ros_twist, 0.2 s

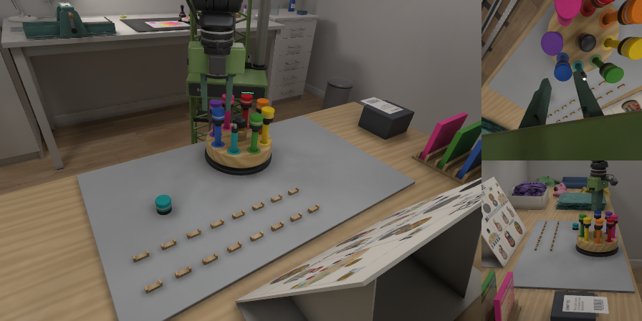R 784 48 163, 0 0 -100, -11 99 0, 40. Base. Camera 1386 92 442, -82 3 -57, -1 100 6

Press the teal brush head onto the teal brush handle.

twist: {linear: {x: 0.145, y: -0.083, z: 0.056}, angular: {x: 0.00, y: -0.01, z: 0.57}}
gripper: {position: 0.043}
cmd_vel: {linear: {x: 0.000, y: 0.000}, angular: {z: 0.00}}
